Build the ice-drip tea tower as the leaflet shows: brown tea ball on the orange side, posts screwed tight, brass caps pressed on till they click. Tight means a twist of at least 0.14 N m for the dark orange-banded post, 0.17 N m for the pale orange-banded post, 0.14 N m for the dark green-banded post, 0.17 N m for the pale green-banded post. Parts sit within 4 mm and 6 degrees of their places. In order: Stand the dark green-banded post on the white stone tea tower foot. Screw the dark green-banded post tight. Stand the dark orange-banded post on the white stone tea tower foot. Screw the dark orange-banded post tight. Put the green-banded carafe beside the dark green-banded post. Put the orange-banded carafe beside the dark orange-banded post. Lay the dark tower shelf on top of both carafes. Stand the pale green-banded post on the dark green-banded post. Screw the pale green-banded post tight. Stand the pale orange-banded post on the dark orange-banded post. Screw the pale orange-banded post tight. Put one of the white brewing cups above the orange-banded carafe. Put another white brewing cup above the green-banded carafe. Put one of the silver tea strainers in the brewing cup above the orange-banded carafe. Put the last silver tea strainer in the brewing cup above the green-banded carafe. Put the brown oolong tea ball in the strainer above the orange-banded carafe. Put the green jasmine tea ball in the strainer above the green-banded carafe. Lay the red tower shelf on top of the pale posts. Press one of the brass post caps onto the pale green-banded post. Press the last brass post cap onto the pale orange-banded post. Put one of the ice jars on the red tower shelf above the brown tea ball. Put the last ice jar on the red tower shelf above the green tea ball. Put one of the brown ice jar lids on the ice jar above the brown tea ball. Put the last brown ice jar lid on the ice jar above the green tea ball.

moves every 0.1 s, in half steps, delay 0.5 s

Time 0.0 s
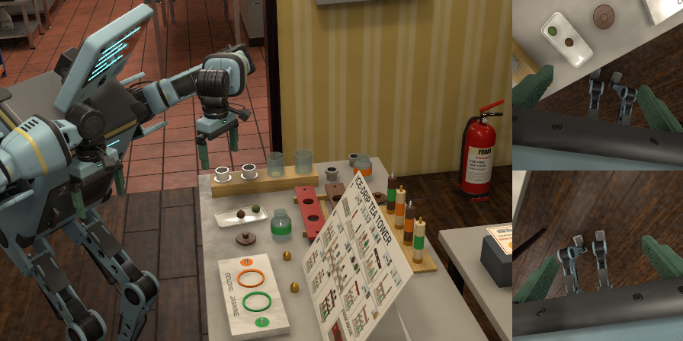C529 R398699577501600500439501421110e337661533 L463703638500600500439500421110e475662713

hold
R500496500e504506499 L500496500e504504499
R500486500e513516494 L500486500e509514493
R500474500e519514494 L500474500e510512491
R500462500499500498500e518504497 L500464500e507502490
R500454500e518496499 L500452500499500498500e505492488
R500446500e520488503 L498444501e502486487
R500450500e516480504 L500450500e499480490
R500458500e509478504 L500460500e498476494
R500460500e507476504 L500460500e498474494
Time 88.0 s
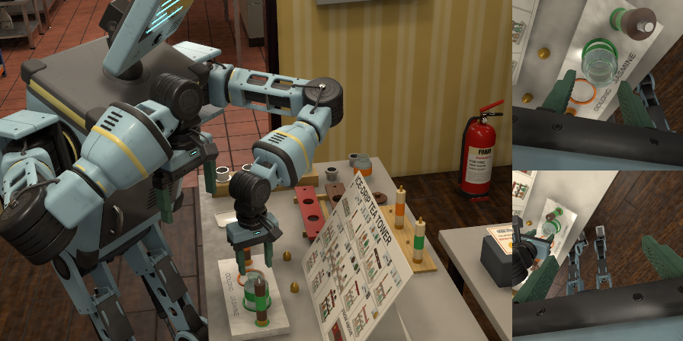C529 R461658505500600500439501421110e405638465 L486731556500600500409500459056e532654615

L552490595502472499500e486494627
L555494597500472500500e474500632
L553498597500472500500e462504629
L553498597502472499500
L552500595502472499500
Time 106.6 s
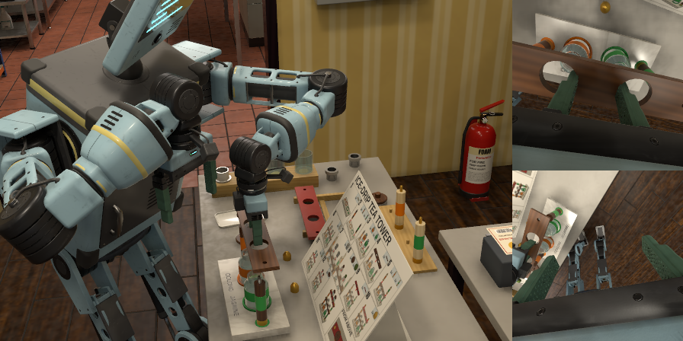C529 R461658505500600500439501421110e405638465 L485719565500600500516500401048e534655624

L500502500
hold
hold
L500502500
L500506500
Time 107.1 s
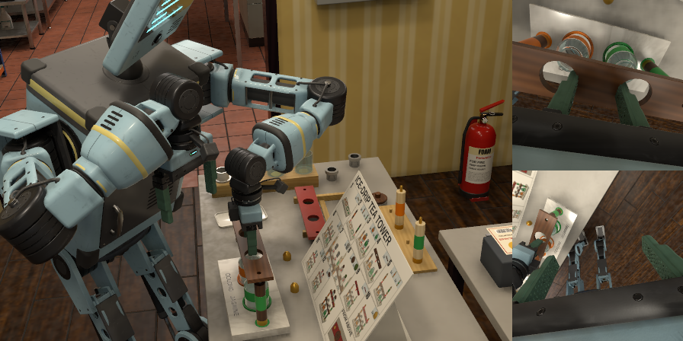C529 R461658505500600500439501421110e405638465 L483725565499600500516500401048e534659623

L500510500
L500510500
L500510500
L500510500
L500508500
hold
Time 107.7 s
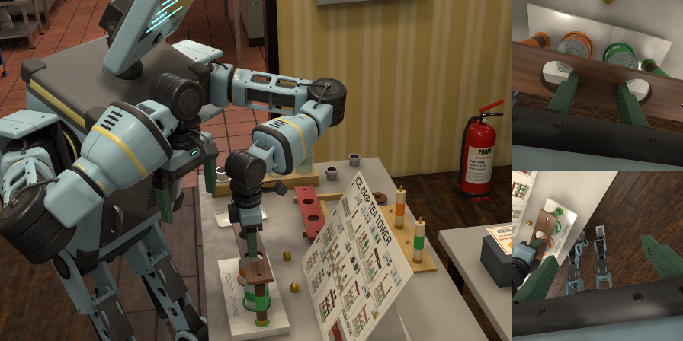C529 R461658505500600500439501421110e405638465 L483726565500600500516500401048e534659623

hold
L500500500
hold
hold
hold
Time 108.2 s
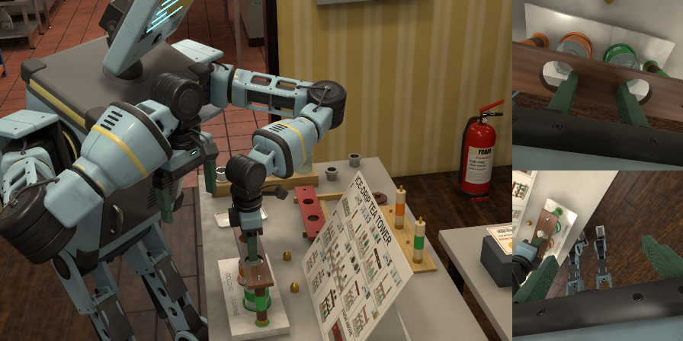C529 R461658505500600500439501421110e405638465 L483728565500600500516500401048e534661623

L500500500500500500514
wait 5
R495512489e482496495 L500482500
R487528477498502501500e461492488 L502458499498500501500
R478544460498506501500e439490484 L511434501
R474558447500508500500e425490484 L525418507
R470568438502508499500e417494486 L554414514499502498500
R467576437502508499500e421516487 L578424519
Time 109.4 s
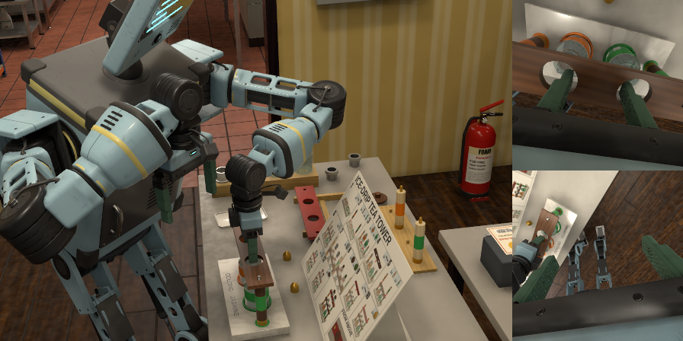C529 R461659505500600500439501421110e403637464 L483728565499600501516501401062e534660623

R471572442500508500500 L596436522500502500500
R475562451500506500500 L603448525500504500486
R484548465500504500500 L606460528
R490532480 L610466529502504499500
R496516493 L612474528
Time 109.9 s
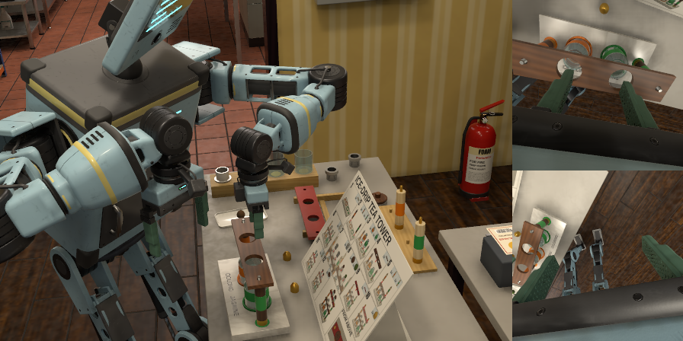C529 R454674492500600500434500424110e384637460 L492708567500600499515499401062e536647634

L612480528500504500500
L615486530
R500500500 L615490530501504498500
L612496528501504498500e498494513
L614500528
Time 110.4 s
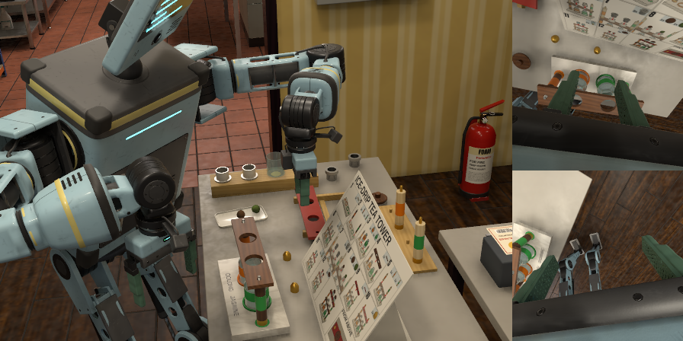C529 R448688482500600500432500427110e376643459 L521695574500600499512499401048e536644653

L617508529499502498500
L614516528499504498500
L610528527501504498500
L605540526501504498500
L589562520
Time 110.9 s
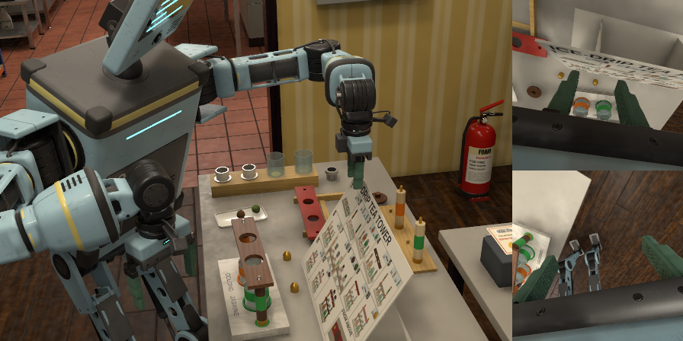C529 R449688481500600500431500427110e376643459 L552692582499600499509499400048e535643658

L569584516501502498500
L540596507
L515594500
L501572498
L498548499
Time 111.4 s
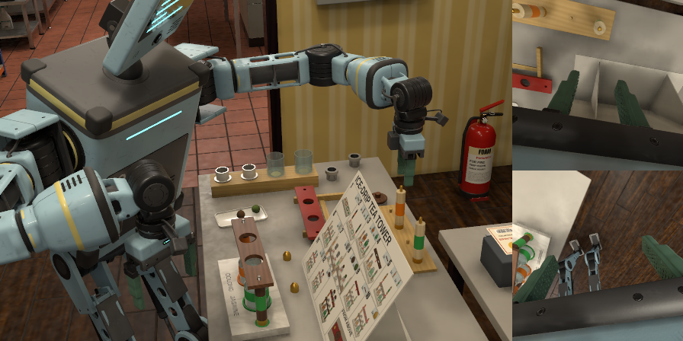C529 R449688481500600500431500427110e376643459 L583699590499600499506499400048e536648651

L498524499
hold
hold
hold
L497516497
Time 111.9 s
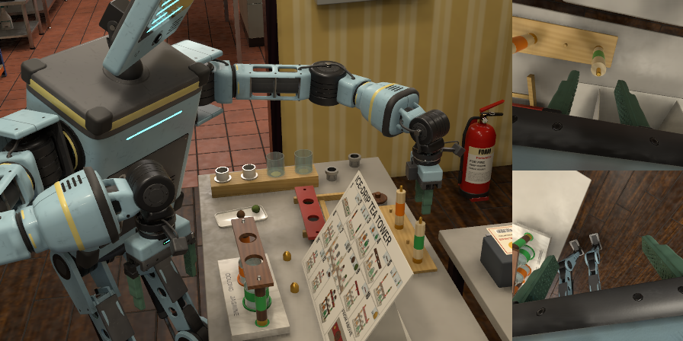C529 R449688481500600500431500427110e376643459 L590720591500600500505500400048e536656647

L496532495
L497544497
L500546500
L501550502
L500548500500502500500
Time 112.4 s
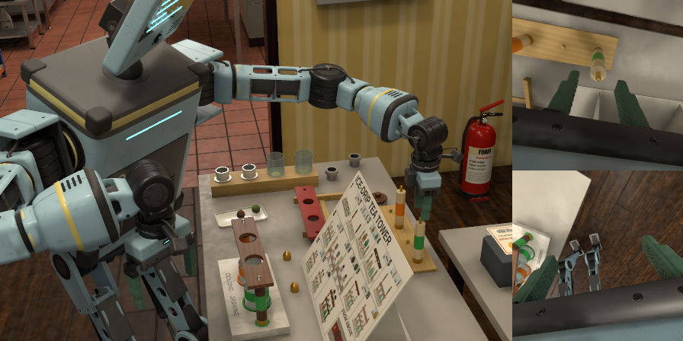C529 R449688481500600500431500427110e376643459 L590724591500600499505499400048e536658647

L499542498
L500530500500500500500
L500516500
hold
hold
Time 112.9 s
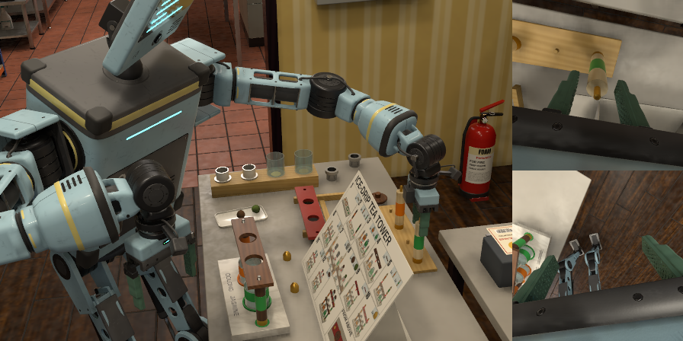C529 R449688481500600500431500427110e376643459 L589738590500600500505500400048e535664643

L500500500500500500470
hold
hold
hold
hold
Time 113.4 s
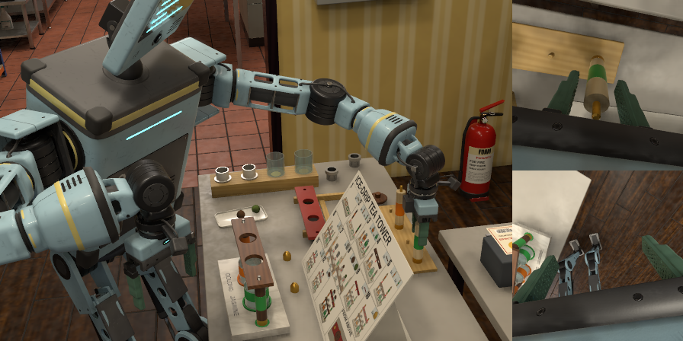C529 R449688481500600500431500427110e376643459 L589742590500600500505500400048e535666642

hold
hold
L500500500500500500490
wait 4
L500480500
L500456500e505470511
L500426500
L500404500
L499390498
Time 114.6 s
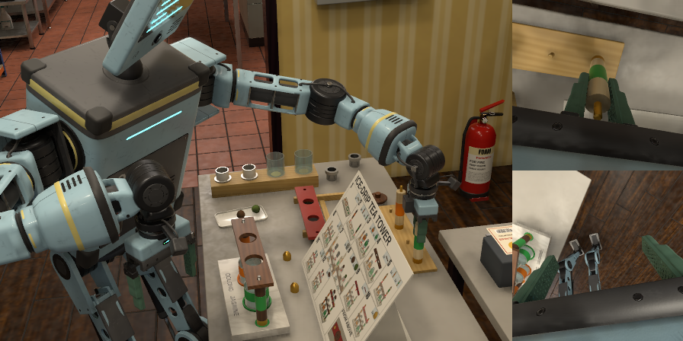C529 R449688481500600500431500427110e376643459 L589742590500600500505500400024e535666642

L499384498
L502380499
L499380498
L499378498501498502500
L495382497
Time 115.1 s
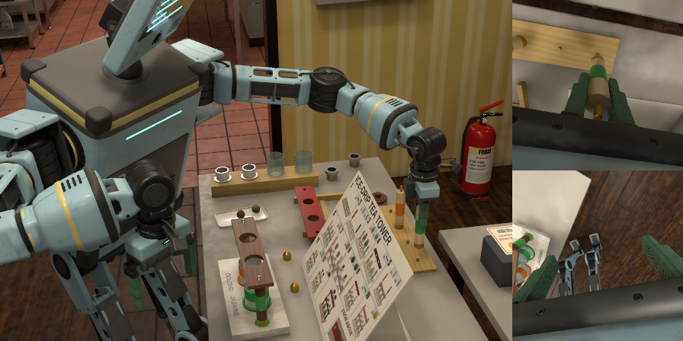C529 R449688481500600500431500427110e376643459 L589727590500600500505500400024e536658646

L477388486500494500500
L457398475500490500500
L436418464500484500500
L418438455500478500500e494466502
L409462451500476500500
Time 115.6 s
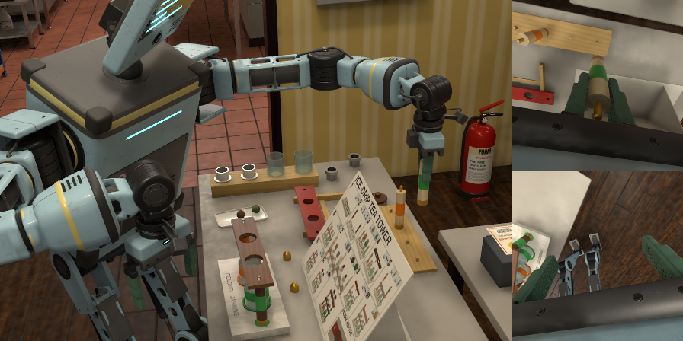C529 R449688481500600500431500427110e376643459 L589694590500600500505500400024e536644647

L404478448501476502500
L402492447499476502500
L401500445498474501500
L399508446500474500500
L397514444501474502500e499494467
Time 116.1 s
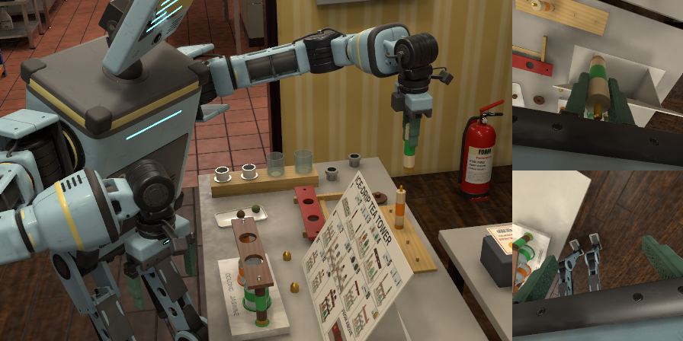C529 R449688481500600500431500427110e376643459 L573667582501600500520500402024e535632647

L401520445499476502500e498492463
L404524447499476502500
L403526447500474500500
L404532448500474500500
L404536448500476500500
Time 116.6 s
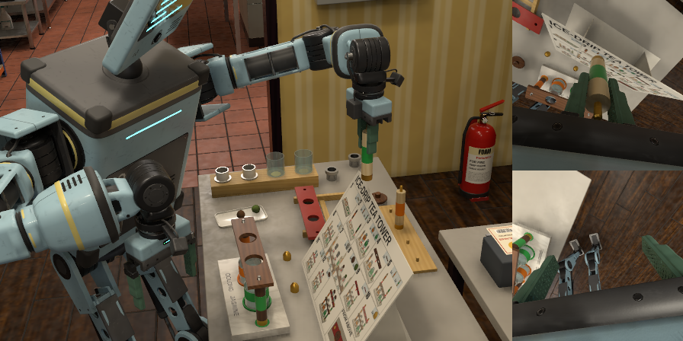C529 R449688481500600500431500427110e376643459 L545666567501600500543500409024e535631641

L407540450498476501500e487500439
L407546450498476501500
L411550453499478502500
L421558458501480502500
L438554466500484500500
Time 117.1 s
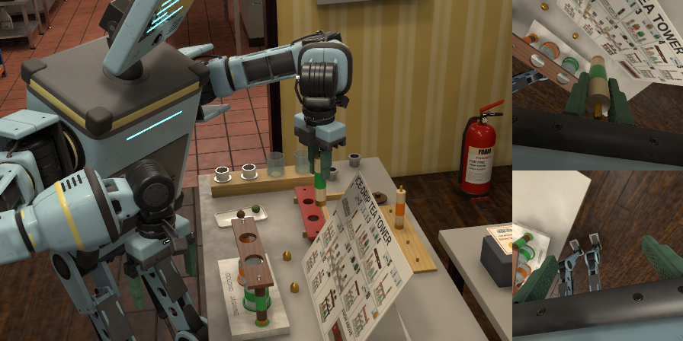C529 R449688481500600500431500427110e376643459 L518674553500600500563500422024e533631627

L458548479500490500500
L478538490
L493520496498498501500
hold
hold
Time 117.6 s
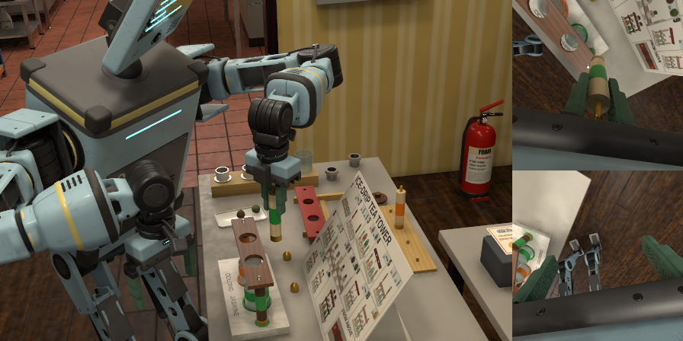C529 R449688481500600500431500427110e376643459 L495688540500600500578500437024e528634609

hold
L492516494
L484536488
L487544489502500499500
L494538495
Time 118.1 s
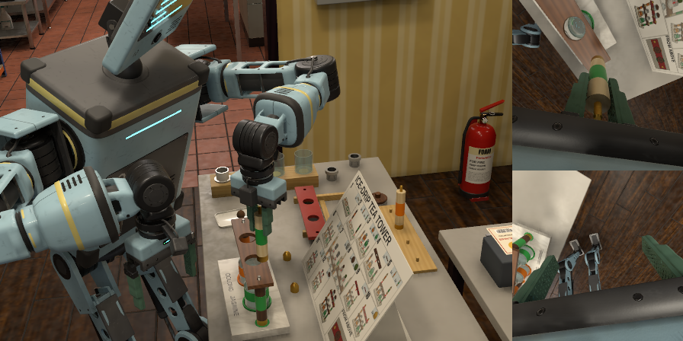C529 R449688481500600500431500427110e376643459 L490695538500600500580500440024e528637607

L498530501
L500522500e502508499
L500512500e499500498
hold
hold
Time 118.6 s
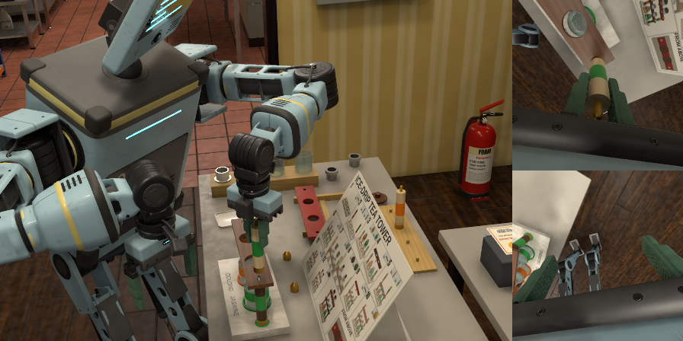C529 R449688481500600500431500427110e376643459 L488703536500600500580500440024e526642603

hold
L501502502500546500500
L501502502500590500500
L501502502500604500500
L501502502500606500500
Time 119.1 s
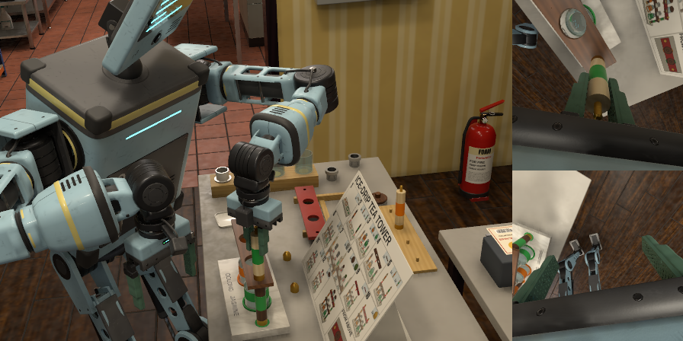C529 R448688481500600500431500427110e376643459 L488706536500600500580500440024e526642603

L501502502500608500500
L501502502500608500500e499500498
L501502502500608500500
L501502502500608500500
L501502502500608500500
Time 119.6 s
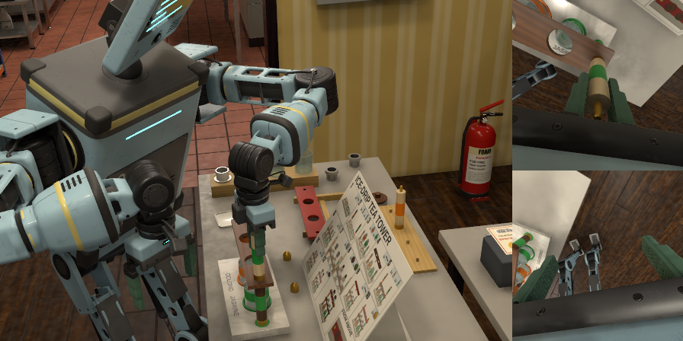C529 R448688481500600500431500427110e376643459 L487706536500600500519500402024e527644603

L501502502500606500500
L501502502502606499500
L501502502502608499500
L501502502500608500500e500500500
L501504502500598500510
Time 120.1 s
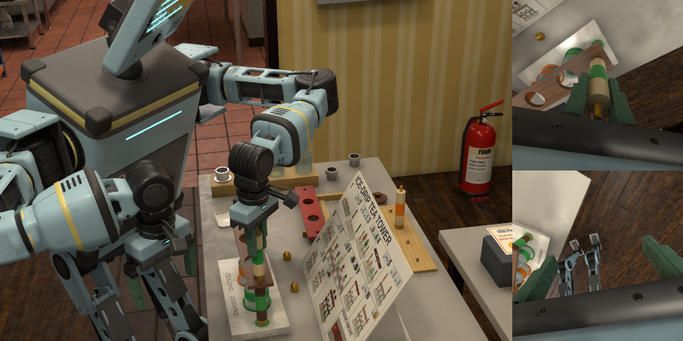C529 R449688481500600500431500427110e376643459 L488706536500600500426500433024e527645604

L501504502502558499508
L501502502502508499500
L500498500500454500500
L499498498498416501500
L499500498500402500500
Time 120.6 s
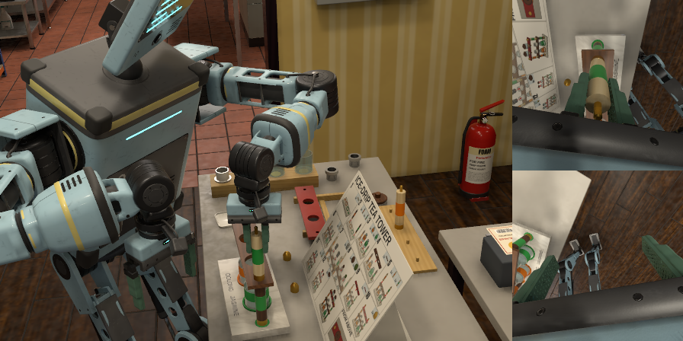C529 R449688481500600500431500427110e376643459 L488706537500600500403500525026e527645604

L500500500500400500500e500492500
L500500500500398500500
L500500500500398500500
L500500500500398500500
L500500500500398500500
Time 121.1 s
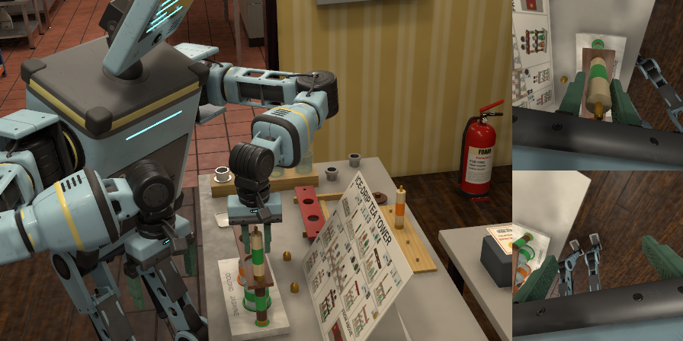C529 R449688481500600500431500427110e376643459 L488706537500600500402500480032e527646604

L500500500500400500500e498492499
L500500500500398500500
L499500498500398500500
L500502500500400500500
L500500500500398500500
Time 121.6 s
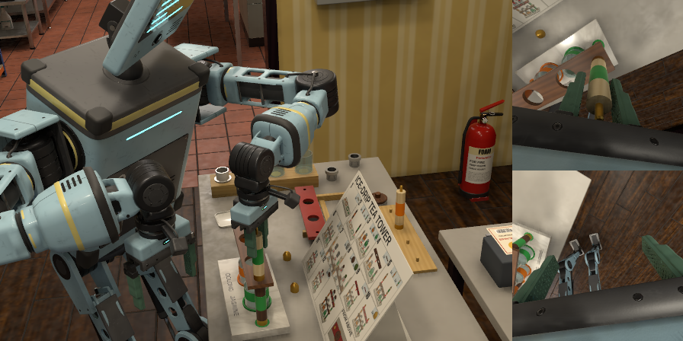C529 R449688481500600500431500427110e376643459 L488706537500600500461500408032e527645604

L500500500500400500500e499490498
L500500500500398500500
L500498500500400500500
L500498500500400500500
L500500500500398500500
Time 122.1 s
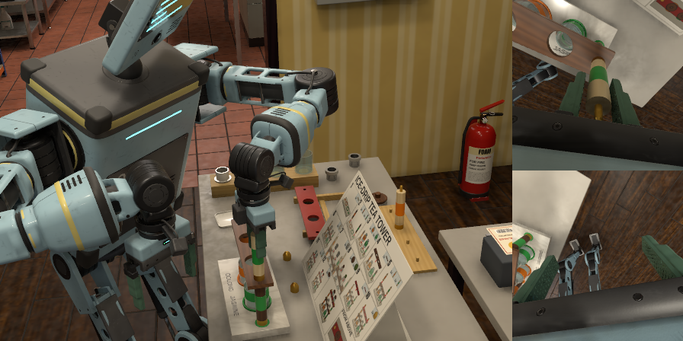C529 R449688481500600500431500427110e376643459 L488707537500600500554500416032e527644604

L500500500500398500500
L500500500500400500500e498488499
L500500500502400499500
L500500500502398499500
L500502500500400500500
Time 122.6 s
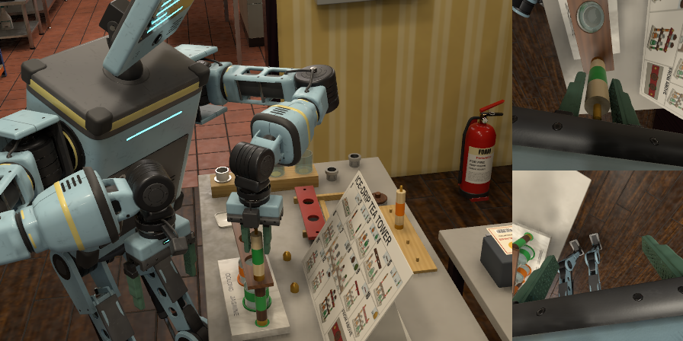C529 R449688481500600500431500427110e376643459 L488706537500600500600500498032e527642604

L500500500499408498485
L500500500500446500500
L500500500500494500500
L501500502500544500500
L501500502500584500500
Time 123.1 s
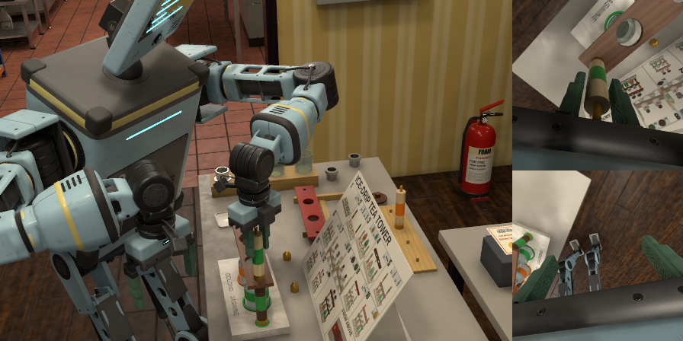C529 R449688481500600500431500427110e376643459 L488707536500600500566500575032e526641603

L500500500500598500490e500500500
L500500500500602500500
L500500500500600500500
L501500502500600500500
L501500502500600500500
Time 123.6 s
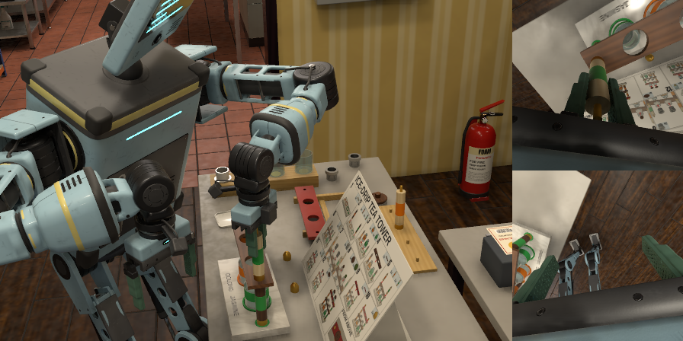C529 R449688481500600500431500427110e376643459 L488707536500600500566500575024e526641603

L500500500500600500500
L500500500500600500500
L500500500500602500500
L500500500500602500500e500498500
L500500500500602500500
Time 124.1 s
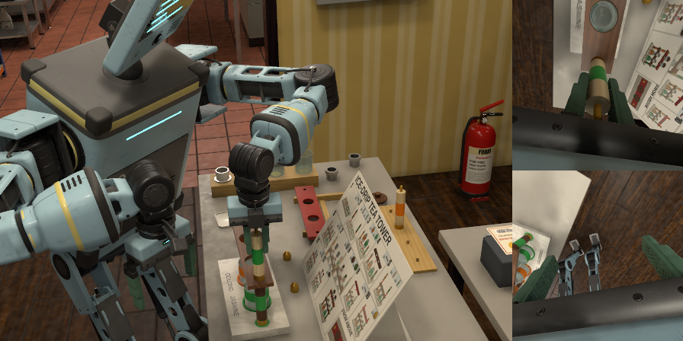C529 R449688481500600500431500427110e376643459 L488707536500600500600500497024e527642603

L500500500500602500500
L501500502500600500500
L501500502500600500500
L500500500502602499500
L499500502502602499500
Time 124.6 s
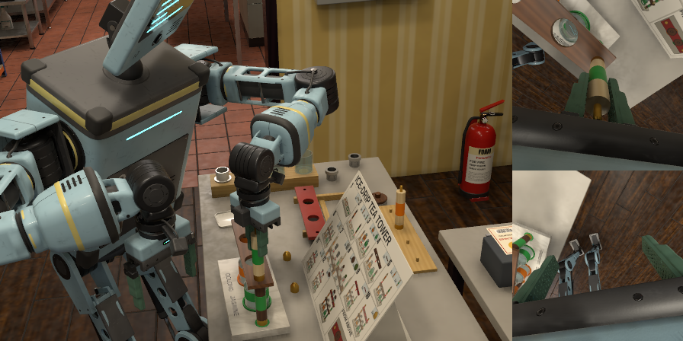C529 R449688481500600500431500427110e376643459 L488707536500600500546500411024e527643603

L499500502500600500500e500498500
L501500502502600499500
L501500502502602499500
L501500502500600500500
L501500502502594499500
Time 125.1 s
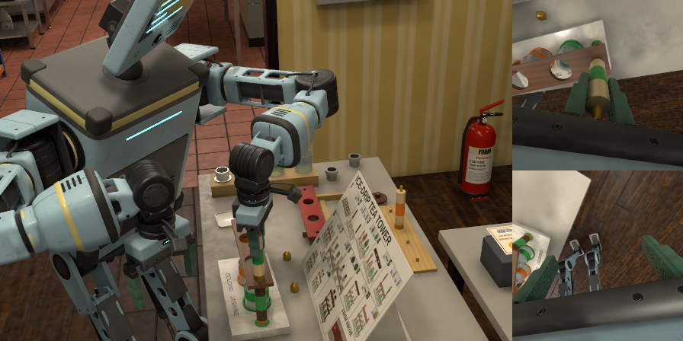C529 R449688481500600500431500427110e376643459 L488707536500600500462500408024e527645603

L501500502502560499500
hold
hold
hold
L501500502502496499510
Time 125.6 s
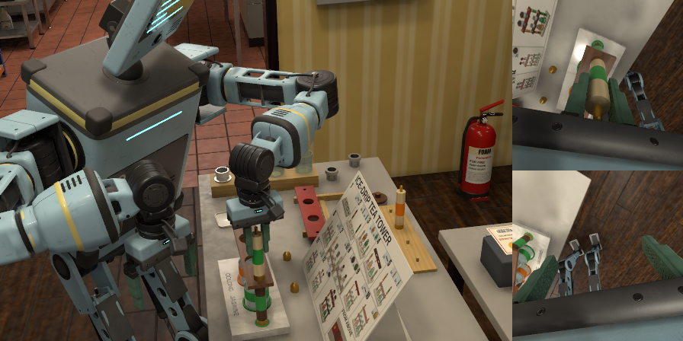C529 R449688481500600500431500427110e376643459 L488707536500600500401500486024e527646603

L501500502502484499508
L501500502502450499500
L500500500500416500500e498492499
L500500500500402500500
L500500500500400500500
L498502501500398500500
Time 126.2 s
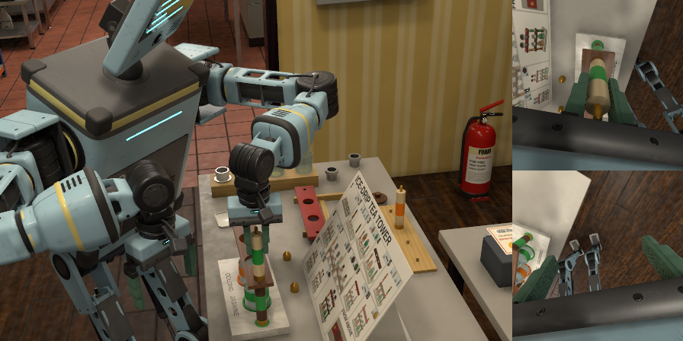C529 R449688481500600500431500427110e376643459 L488707536500600500400500493031e527646604

L500498500500400500500
L500498500500400500500e500490500
L500500500500398500500
L500500500500400500500
L500500500500400500500
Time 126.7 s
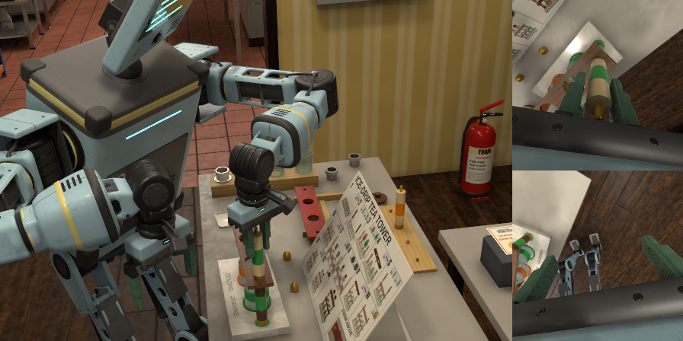C529 R449688481500600500431500427110e376643459 L488707536500600500437500422032e527645604

L500500500500398500500
L500500500500400500500e497492497
L500500500500400500500
L500500500500398500500
L500502500500400500500
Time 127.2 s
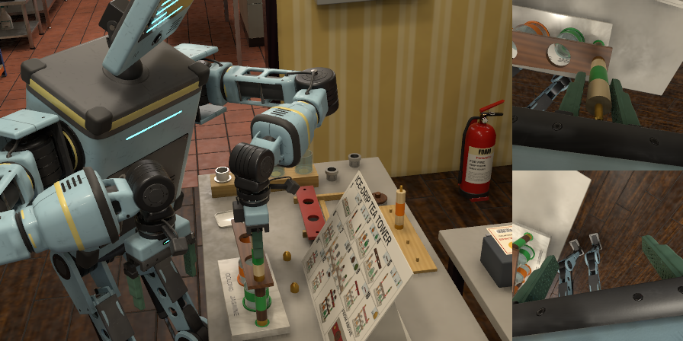C529 R449688481500600500431500427110e376643459 L488707537500600500528500404032e527644604

L500500500500400500500
L500498500502398499500e497488497
L500498500502398499500
L499500498499400498500
L500502500499400498500
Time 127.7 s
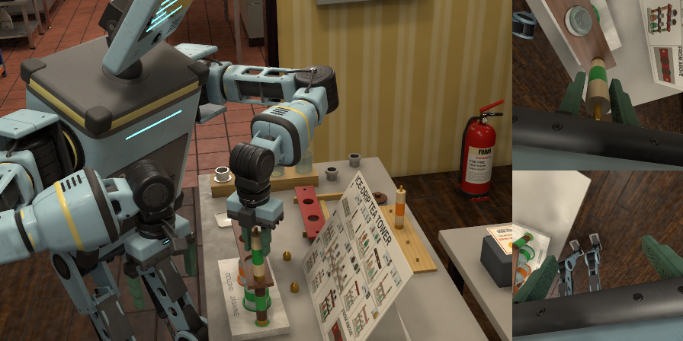C529 R449688481500600500431500427110e376643459 L488707537500600500592500460032e527643604

L500500500500398500500
L500500500500406500484e500490500
L502500499500446500500
L500498500500494500500
L501498502500546500500
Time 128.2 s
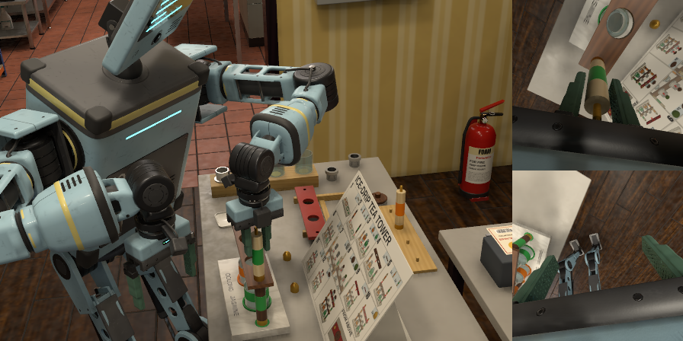C529 R449688481500600500431500427110e376643459 L488707536500600500580500560032e526641603

L501498502500584500500
L500498500500598500500
L501500502500602500500
L501498502500602500500
L501498502500600500500
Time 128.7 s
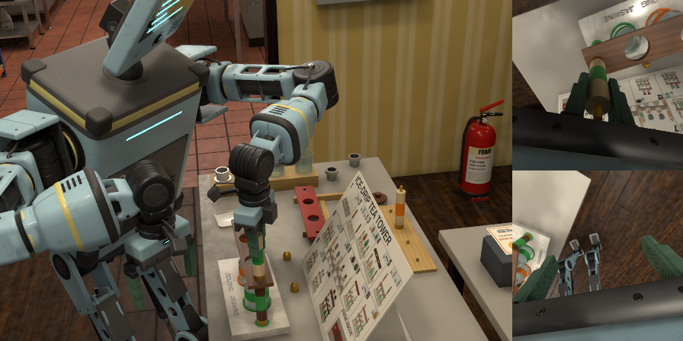C529 R449688481500600500431500427110e376643459 L488707536500600500545500589024e526640603

L501498502500602500500e500500500
L501500502500600500500
L501500502500600500500
L501500502500600500500
L501500502502602499500
